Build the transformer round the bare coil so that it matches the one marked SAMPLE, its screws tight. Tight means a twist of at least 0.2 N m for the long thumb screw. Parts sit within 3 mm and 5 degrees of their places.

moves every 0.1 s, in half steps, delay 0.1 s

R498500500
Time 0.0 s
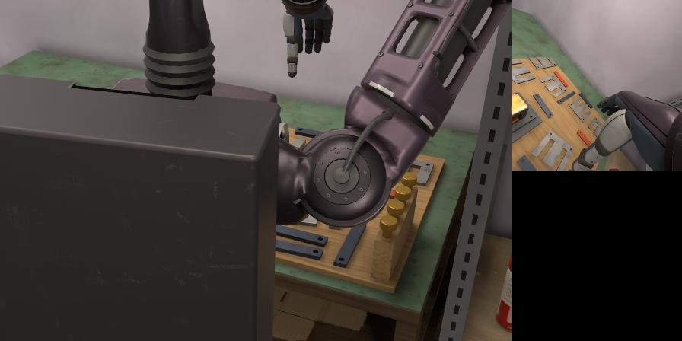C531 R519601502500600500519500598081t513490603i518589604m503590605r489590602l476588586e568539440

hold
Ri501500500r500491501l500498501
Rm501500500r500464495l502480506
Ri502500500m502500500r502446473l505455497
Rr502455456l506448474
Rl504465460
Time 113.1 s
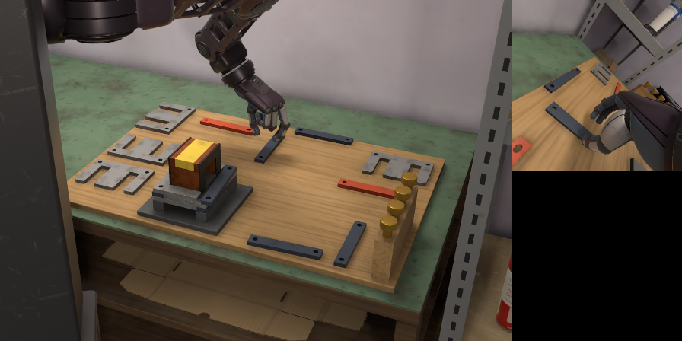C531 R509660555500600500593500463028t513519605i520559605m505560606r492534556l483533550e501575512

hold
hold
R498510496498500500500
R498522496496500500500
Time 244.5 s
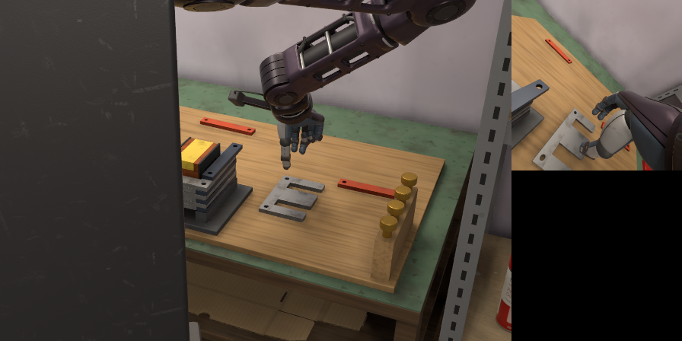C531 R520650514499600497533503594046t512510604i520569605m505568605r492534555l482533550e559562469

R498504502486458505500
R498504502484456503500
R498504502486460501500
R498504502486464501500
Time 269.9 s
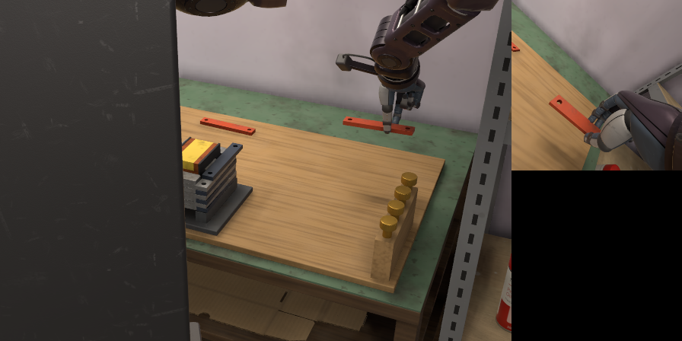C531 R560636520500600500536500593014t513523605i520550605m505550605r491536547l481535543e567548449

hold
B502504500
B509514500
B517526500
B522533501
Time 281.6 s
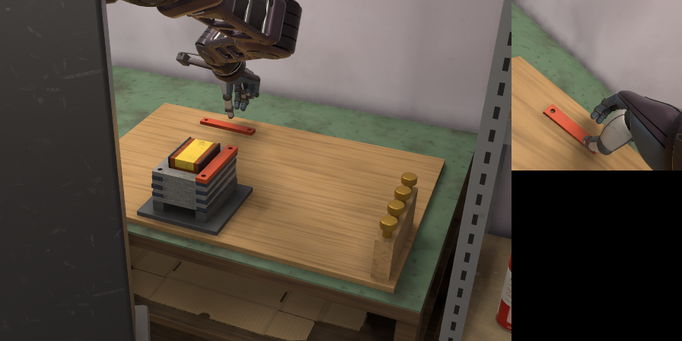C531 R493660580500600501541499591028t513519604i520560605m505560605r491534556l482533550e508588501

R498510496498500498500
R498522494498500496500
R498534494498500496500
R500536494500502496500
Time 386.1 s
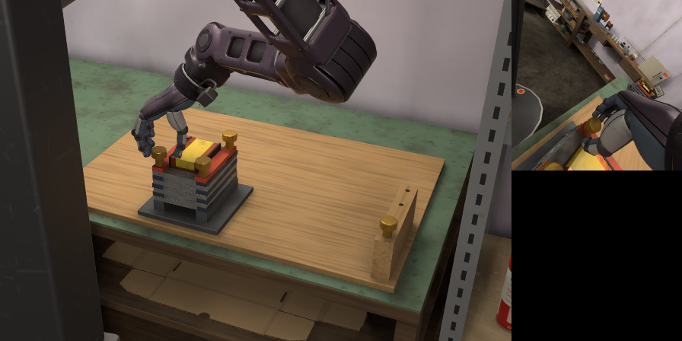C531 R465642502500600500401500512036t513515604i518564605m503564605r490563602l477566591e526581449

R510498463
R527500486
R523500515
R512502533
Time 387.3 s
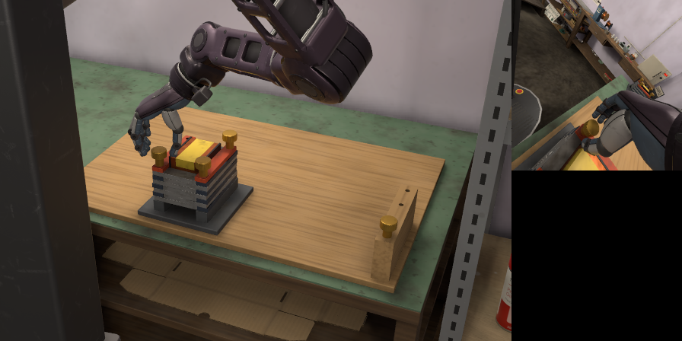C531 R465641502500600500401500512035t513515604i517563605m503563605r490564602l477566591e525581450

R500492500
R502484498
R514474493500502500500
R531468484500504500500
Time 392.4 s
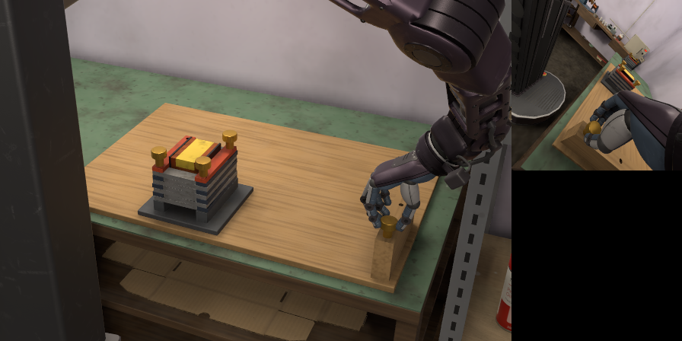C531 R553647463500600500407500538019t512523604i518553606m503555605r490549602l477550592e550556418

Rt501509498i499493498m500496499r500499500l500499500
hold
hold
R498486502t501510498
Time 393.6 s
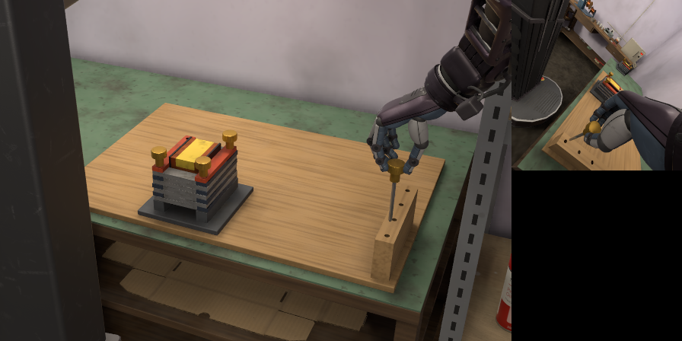C531 R553621463501600500407501538018t513523604i518553606m503555605r490548602l477549592e558532414

R498450500
R498474500
hold
hold
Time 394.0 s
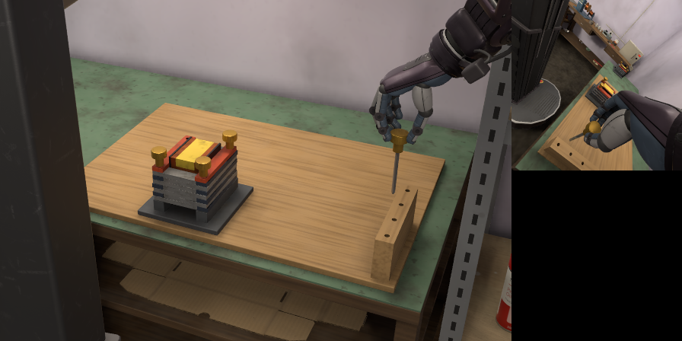C531 R553611463501600500407500538018t513523604i518553606m503555605r490548602l477549592e559518417

hold
R498500502
R498510502e498518494
R498526500e500534496
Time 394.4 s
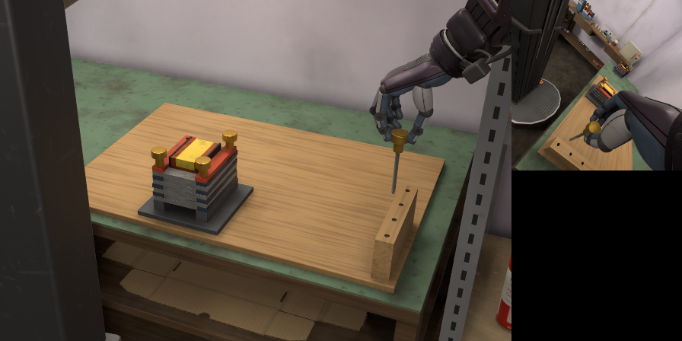C531 R553612463500600500407500538018t513523604i518553606m503555605r490548602l477549592e559519416

R498540500e500548498
R498542500e500548500
R498538502e500542500
R496536502e500540502
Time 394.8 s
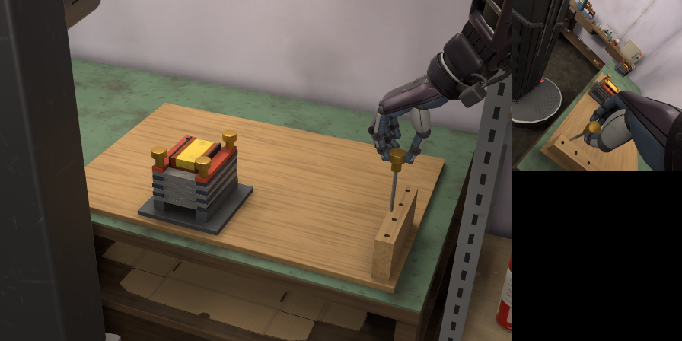C531 R553621463500600500407500537018t513523604i518553606m503555605r490548602l477549592e559528416

R496528500e500530502
R498514500e500514502
hold
hold
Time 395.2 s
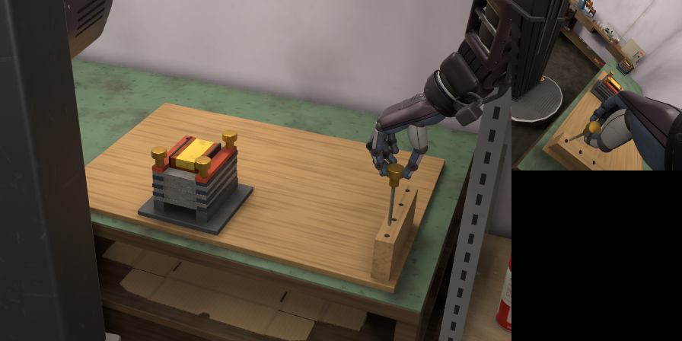C531 R553625463500600500407500538018t513523604i518553606m503555605r490548602l477549592e559532416

hold
hold
R485498509500498502500
R471496520t502511497m501496498
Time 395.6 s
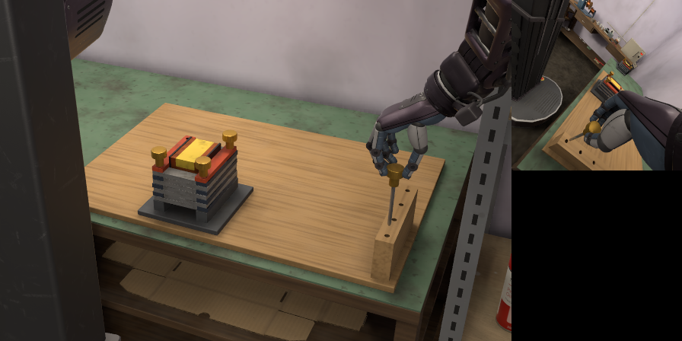C531 R552625463500600500407500537018t513523604i518553606m503555605r490548602l477549592e559532416

R450494535498496500500
R429494548498494500500
R412492561500492500500
R400492570502490500500
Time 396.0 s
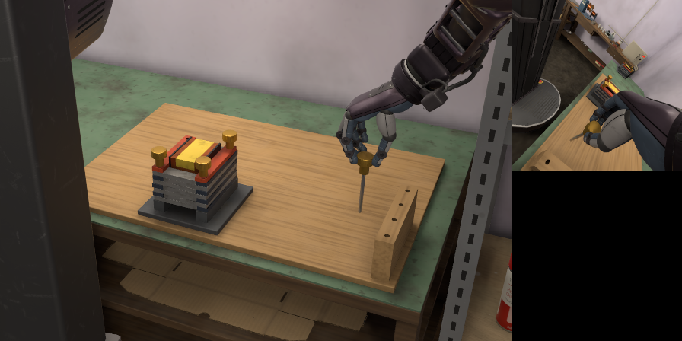C531 R538624473500600499406500533018t513523604i518553606m503554605r490548602l477549592e558541416

R394492574502490500500
R393490576500490500500
R395490576500492500500
R396488574500492500500
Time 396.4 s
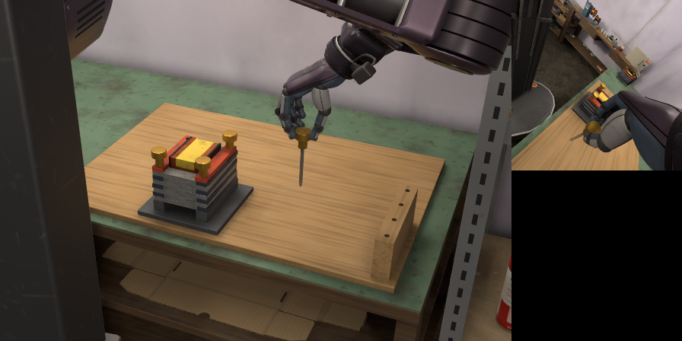C531 R516622488500600500403500526018t514523604i518553606m503554605r490548602l477549592e554564423

R400478568500492500500e467562578
R404466567502492500500e475532589
R408458563502492502500e481506595
R410460561500492502500e478496597
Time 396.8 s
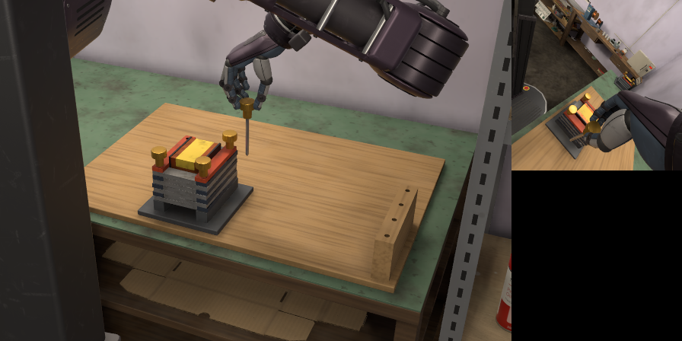C531 R496616503500600500402500520018t514523604i518553606m503554605r490548602l477549592e548572442

R410474561500492500500e468496598
R410494561502490500500e459504594
R423514552502492500500e454514573
R440528541
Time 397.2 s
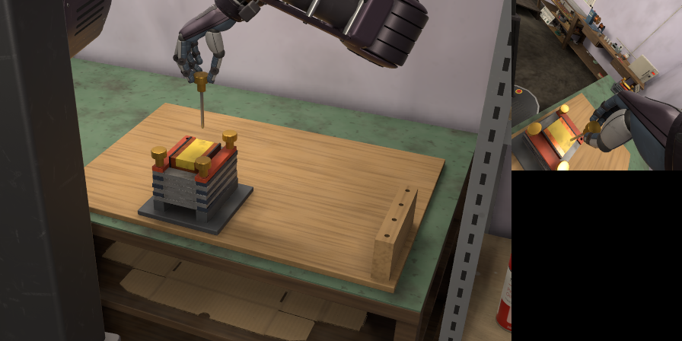C531 R478614516500600499401500513018t514523604i518553606m504554605r490548602l477549592e539573462

R461532524500498502500
R479530511
R490522501502498500500
R496516500
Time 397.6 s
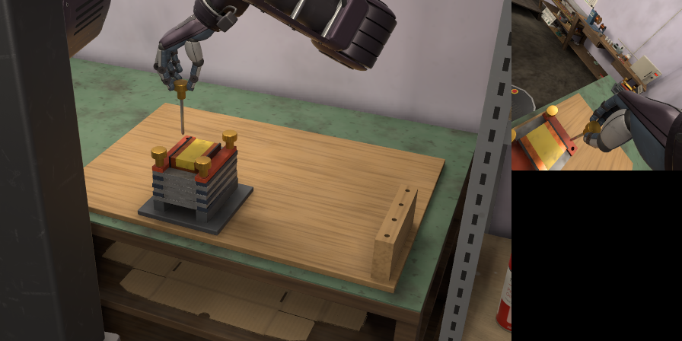C531 R473621519499600499401499512018t514523604i518553606m504554605r490548602l477549592e534577465

hold
hold
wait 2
Rt500511497i499491497m500497499
hold
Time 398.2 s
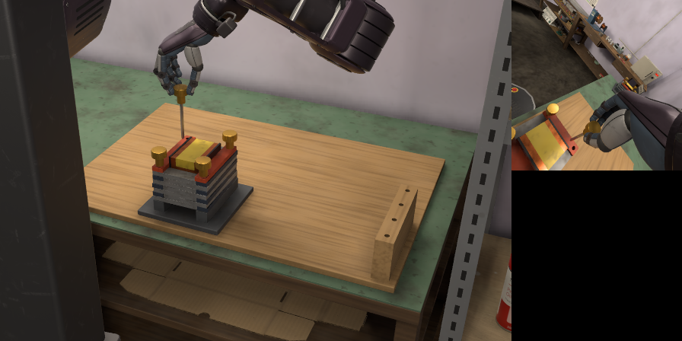C531 R473622519499600500401499512018t514523604i518553606m503554605r490548602l477549592e534577465

hold
hold
hold
R500500502
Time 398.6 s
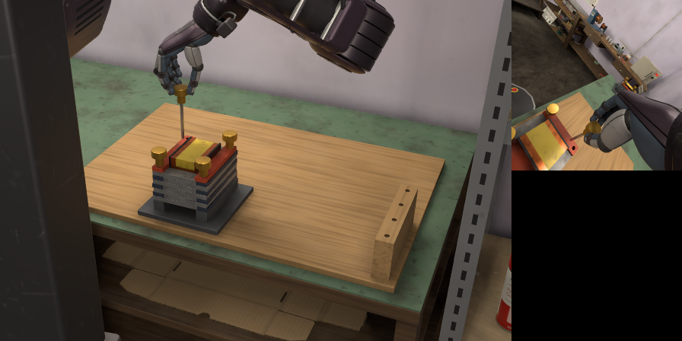C531 R473622519499600500401499512018t513523604i517553606m503554605r490548602l477549592e534577465

R500502508
R499502510
R501502510
R501502510
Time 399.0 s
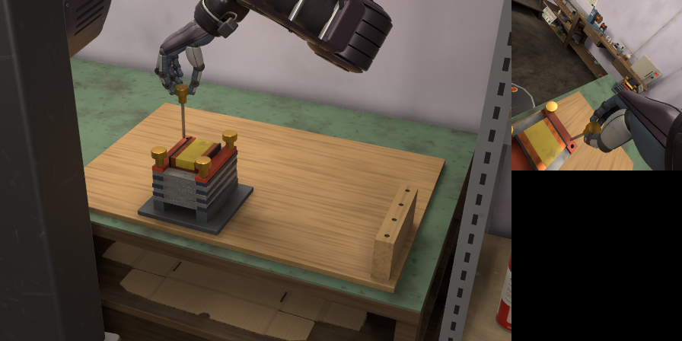C531 R473622521499600500401499512018t513523604i517553606m503554605r490548602l477549592e533577466

R501502510
R501500510
R501500510
R500502506
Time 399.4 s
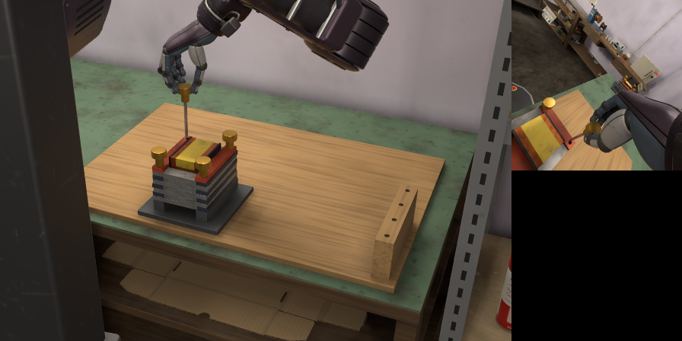C531 R474623524499600500401499512018t513523604i517553606m503554605r490548602l477549592e532577468

R498502502
R498504500
R498508498
R498510498
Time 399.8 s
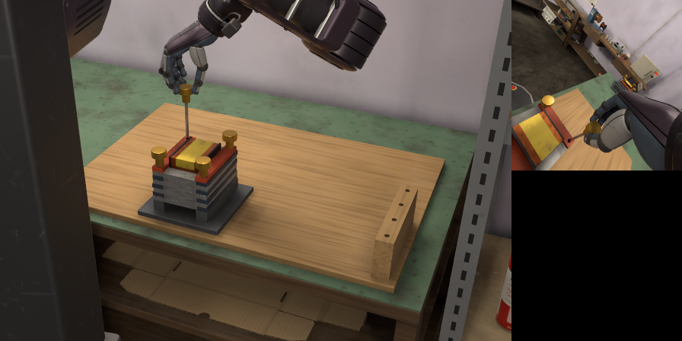C531 R474624524499600500401499512018t513523604i517553606m503554605r490548602l477549592e531578468

R498510498502500498500
R496510498
R494510496502500498500
R496510496502500498500
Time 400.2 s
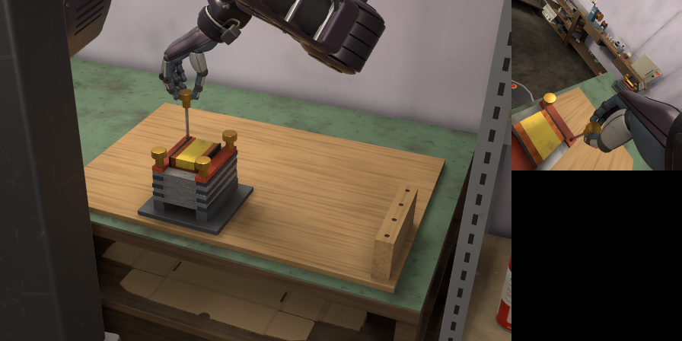C531 R474626524500600501401500512018t513523604i517553606m503554605r490548602l477549592e531578467

R498510498
R498512498
R496512498
R498510500
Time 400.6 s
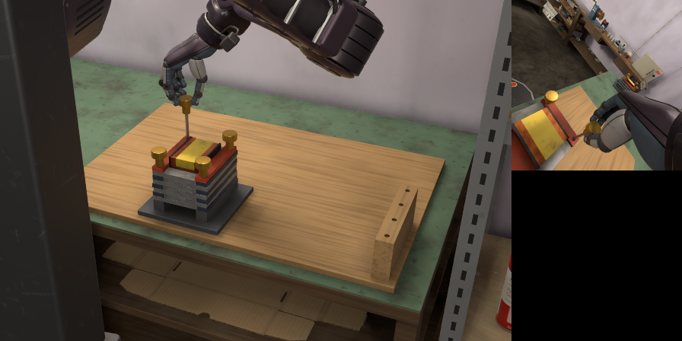C531 R474629524501600501401501512018t513523604i517553606m503554605r490548602l477549592e530580467

R498510500
R498510500
R498510500
R496510498
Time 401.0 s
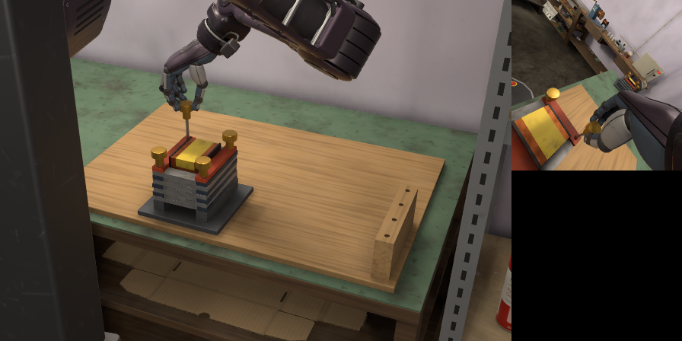C531 R474632524501600501401500512018t513523604i517553606m503554605r490548602l477549592e530581467

R496510498
R498510498
R498510500
R498510500
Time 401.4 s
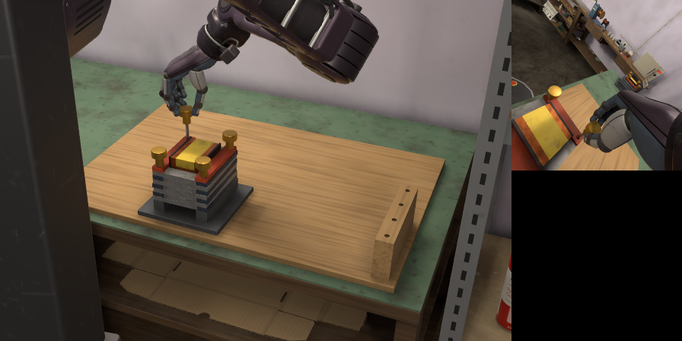C531 R474634524501600501401501512018t513523604i517553606m503554605r490548602l477549592e529581466

R498510500
R498510498
R498512498
R498512500
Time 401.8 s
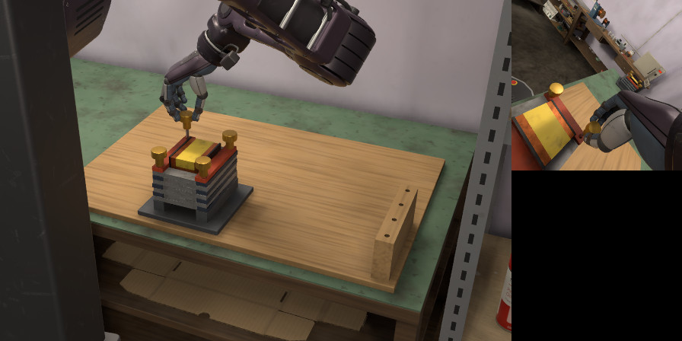C531 R474637524501600501401500512018t513523604i517553606m503554605r490548602l477549592e528583466

R498510500
R498510498
R496510498
R496510498
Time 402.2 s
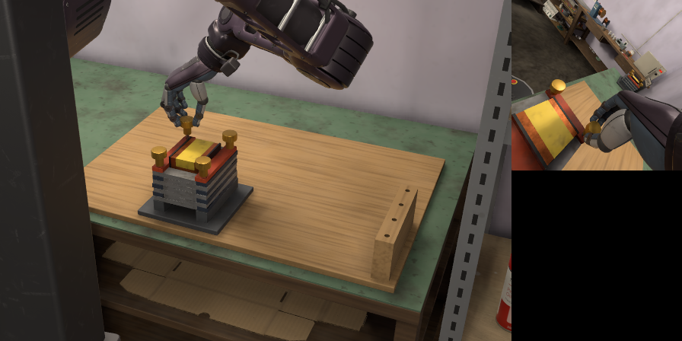C531 R474639524501600501401500512018t513523604i517553606m503554605r490548602l477549592e527583466

R498510498
R498510498
R496506500t501512497i500495499m500495499r500499500
R498498500
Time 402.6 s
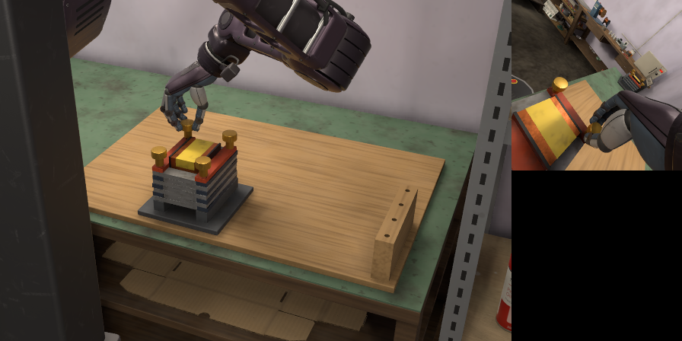C531 R474641523501600501401500512017t513523604i517550605m503554605r490548602l477549592e527584466

hold
hold
hold
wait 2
R496500506498502500500t501507498i500497499m500497499
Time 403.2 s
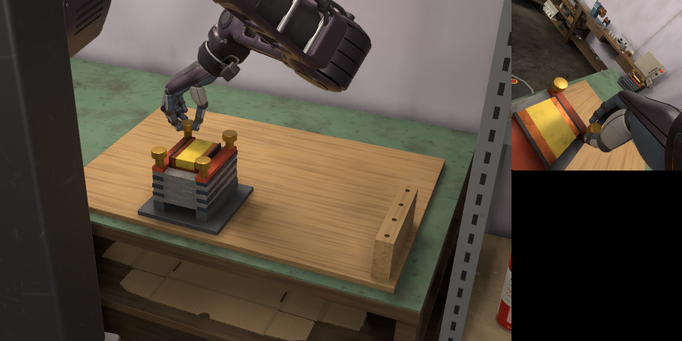C531 R474640523501600501401500512016t513523604i518550605m503554605r490547602l477549592e527584466

R494500508t500501500i500499500m500499500
Rt499498500i500502500m500502500r500502500l500502500
R496502502500500500500t499497500i500504500m500505500r500504500l500504500
R496506496t499494500i500511500m500509500r500512500l500511500
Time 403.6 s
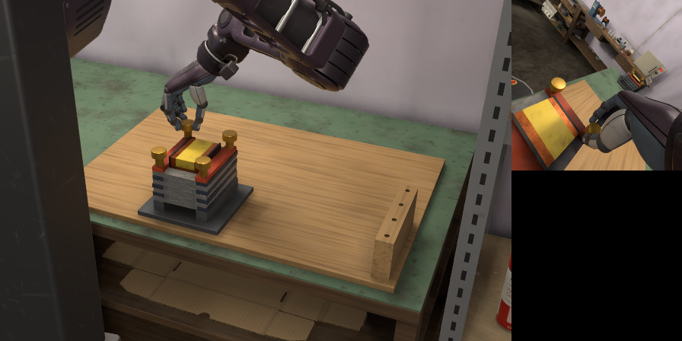C531 R474640524501600500401501513020t514520605i518551605m503555605r490547602l477550592e526584467

R497506482t498492499i500513500m500508500r500516500l498514500
R496504460i500509500r500513500l499512500
R499500444t499498500l500507500
R515500455t500501500
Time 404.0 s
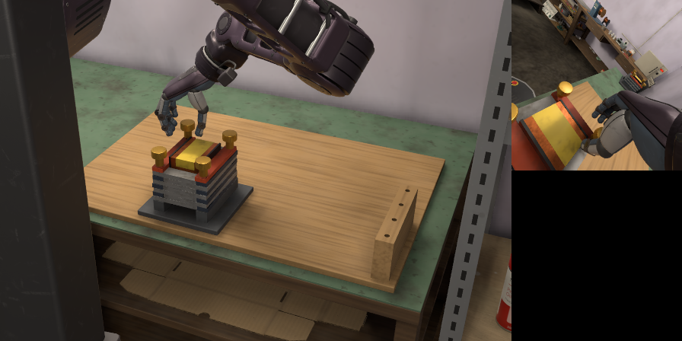C531 R473641517501600501401500513038t513513604i518563605m503563605r490563602l476565592e530585461

R529500484
R523500515
R512500535t500501500
R505500546
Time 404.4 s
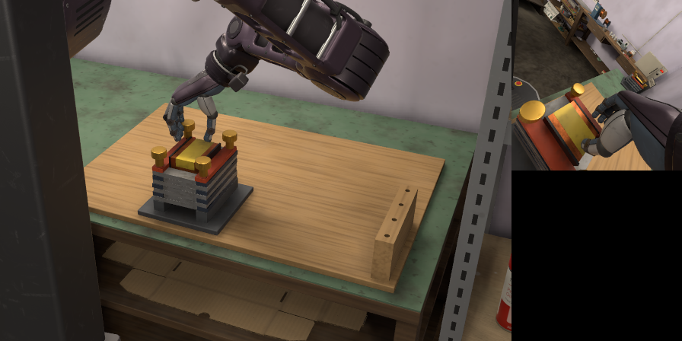C531 R477641517500600500401500512037t513514604i518563605m503564605r491568602l478566592e531584461

R507500554
R511500555500502500500r499493499
R507502546m500493499
R488500529m500494499r500499500
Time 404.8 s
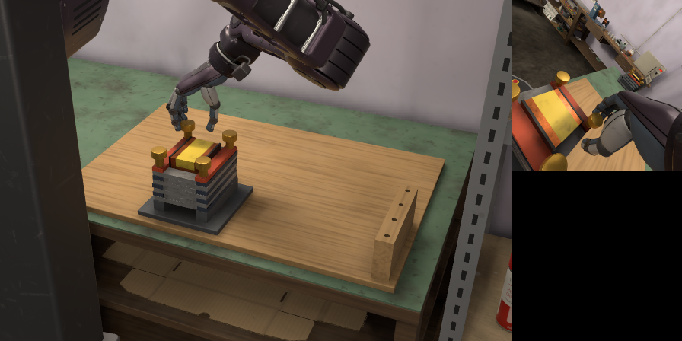C531 R478641527499600500401499512040t513515604i519570606m503564605r490563602l477566592e526583468

R470500506i498492499m500499499
R467498476m500501500r500501501
R477500451i500499500
R490500435i500501500
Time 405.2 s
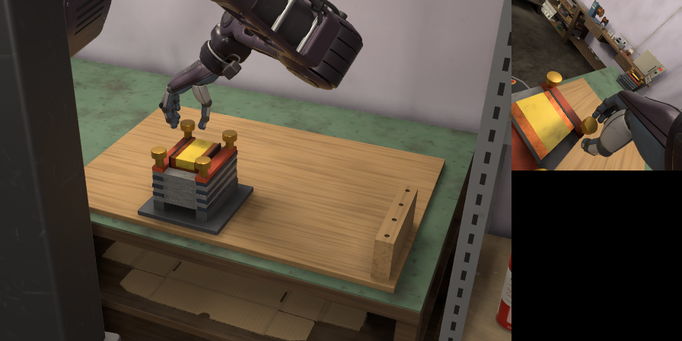C531 R474641526500600500401500513035t513515604i517562605m503563605r490564602l477566592e525584468

R498500436
R514500457i500501500
R527500484
R523498513
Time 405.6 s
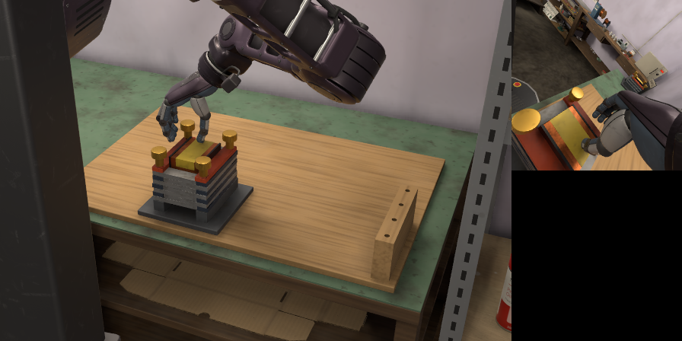C531 R476641515500600501401500513036t513515604i517564605m503564605r490564603l477566592e532585458

R512500535
R505500546
R507500554r499496499
R511502555r499493499
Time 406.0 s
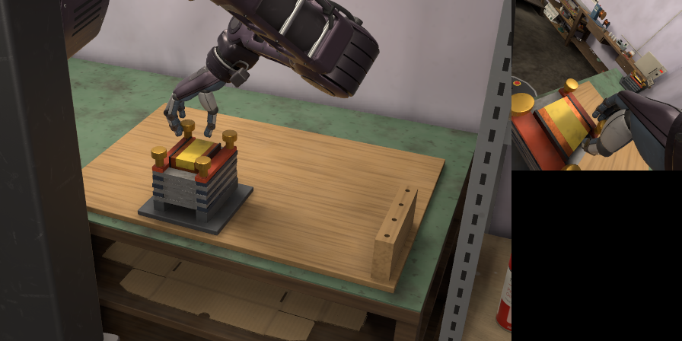C531 R477641521499600500401499512038t513515604i517564605m504567606r490569603l477566592e529584462

R507502548m499494499r499496499
R488500531i499495500m499494499r499499500
R470500506i499492500m500498500
R467498474i500497500r500501500e507502490
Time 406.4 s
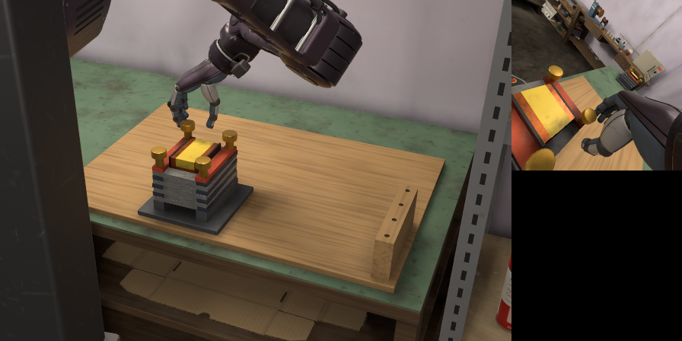C531 R476642529500600500401500512036t513515604i518564605m503563605r489563602l477566592e524584469

R477498451m500501500e524502471
R490500437i500501500
R498500436
R514500457
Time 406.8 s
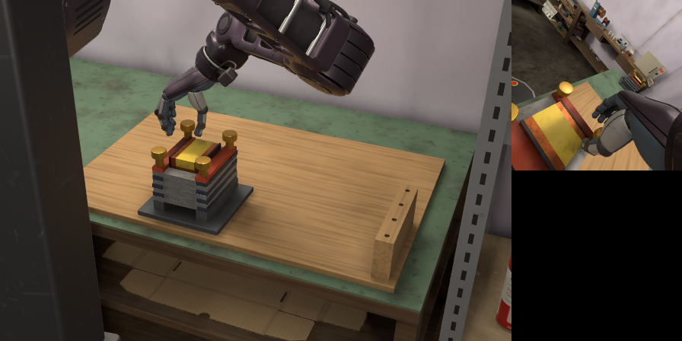C531 R473642519500600500401500513036t513515604i518563605m503564605r489564602l477566592e528584464

R529500484
R523500513
R510500535
R505498548
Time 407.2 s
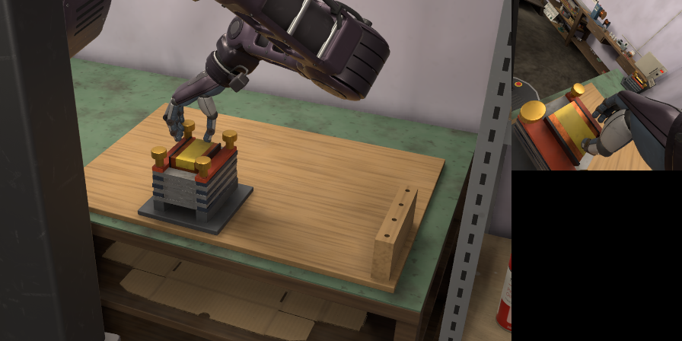C531 R477642516500600500401500512036t513515604i518563605m503564605r491566602l477566592e532584459

R509500555
R511500555r499493500
R507500546m499493499
R488500529m500494499r500499500
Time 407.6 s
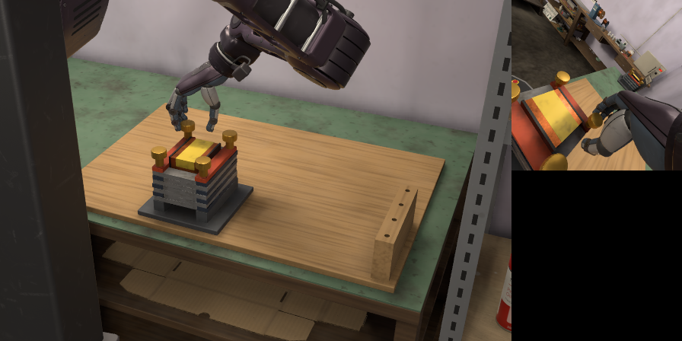C531 R478641526499600500401499512040t513515604i519570606m503566605r489564602l477566592e527583466

R468500506i499492499m500499500r500501500
R467500476
R479500451i500499500
R490498435i500501500
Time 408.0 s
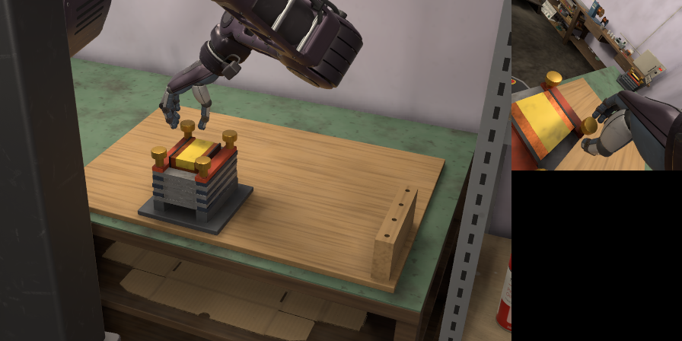C531 R474642526500600500401500512035t513515604i517562605m503563605r489564602l477566592e525584468

R498498436
R514500457i500501500
R527500484
R523500515
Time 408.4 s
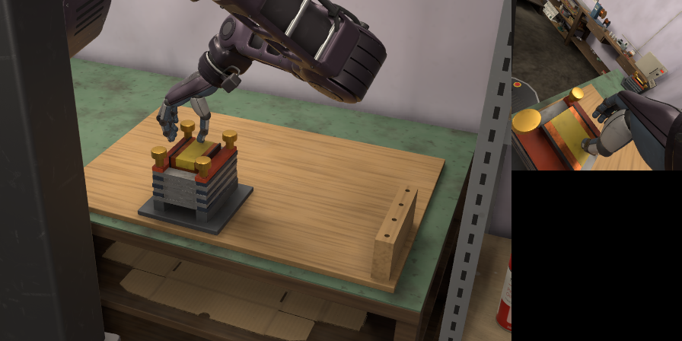C531 R476641515500600500401500513036t513515604i517563605m503563605r489564602l477566592e532584459

R512500535
R505500546
R507500554r499495500
R511502555m500499500r499493499
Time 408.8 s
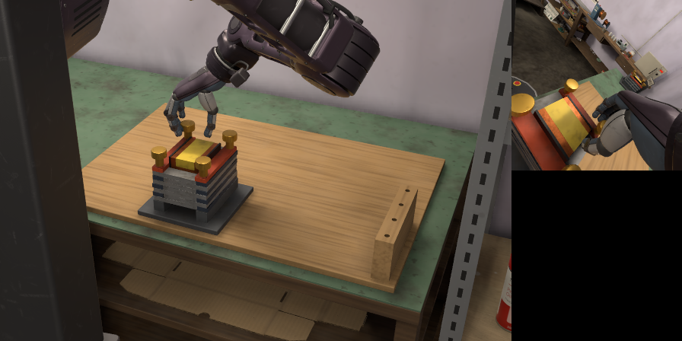C531 R478641522500600500401500512039t513515604i517564605m504569606r490566602l477566592e528584464

R507502548m499494499
R490500531i499495500m500494499r500499500e482492527
R470500506i499492500m500498500r500501500
R467498474i500497500m500500501
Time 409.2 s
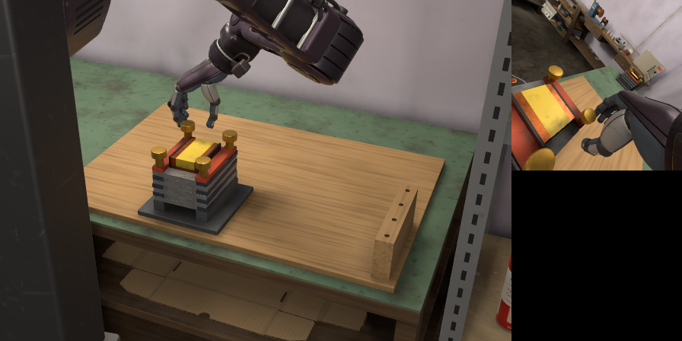C531 R476642529500600500401500512036t513515604i518564605m503562605r489563602l477566592e524583469

R477498449m500501500
R490500435i500501500
R498500436
R514500457
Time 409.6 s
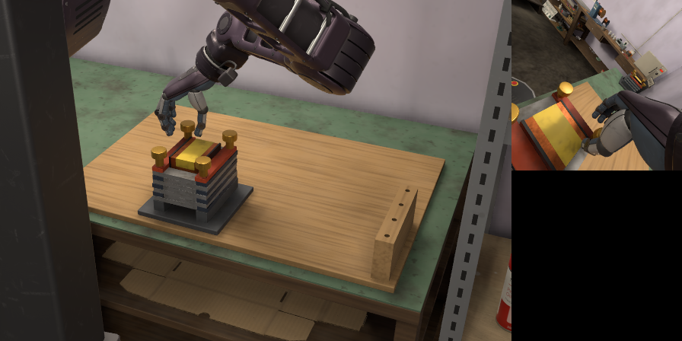C531 R473642518500600500401500513036t513515604i518563605m503563605r489564602l477566592e528584464

R527500486
R523500513
R512500535
R505500546
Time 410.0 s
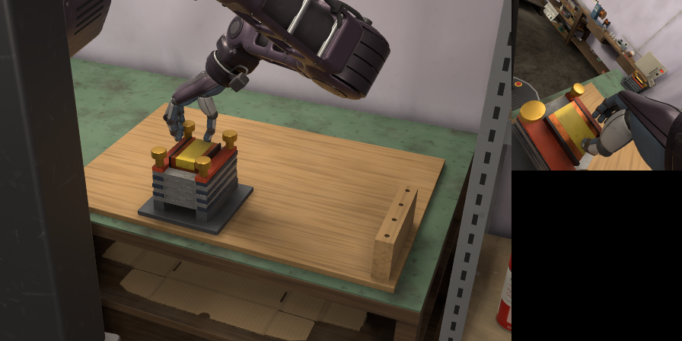C531 R477641517500600500401500512036t513515604i517563605m503563605r491568602l477566592e531584461

R509500555
R511500555r499493500
R511500549
R508500533m500494499r500499500
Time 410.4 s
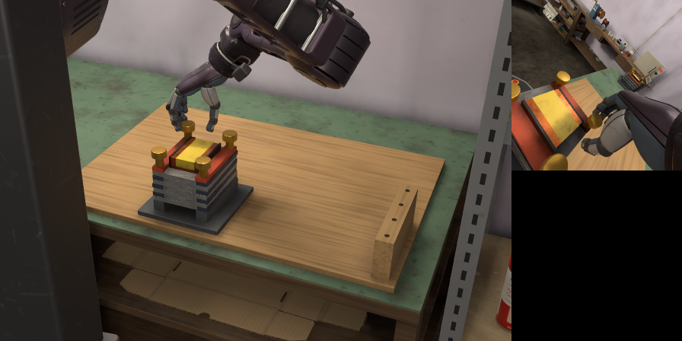C531 R478641526499600500401499512040t513515604i519570606m503566605r489564602l477566592e527583466

Ri499492499m500498500
Ri500493499m500500501r500501500
Rm500501500
R494498498i500495500m500501500
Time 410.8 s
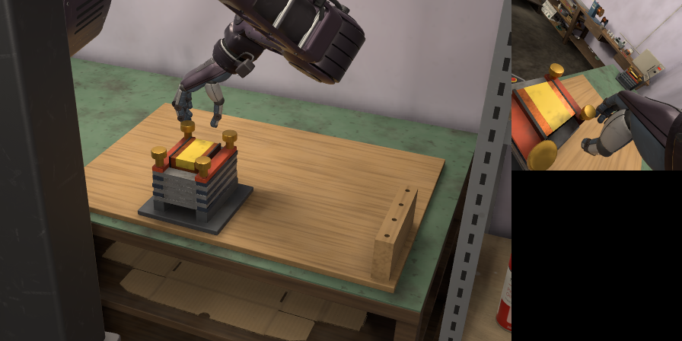C531 R479642529500600500401500513037t513515604i517565605m503563606r489564602l477566592e525583469

R478500497
R464500492
R468500472
R479498451i500502500
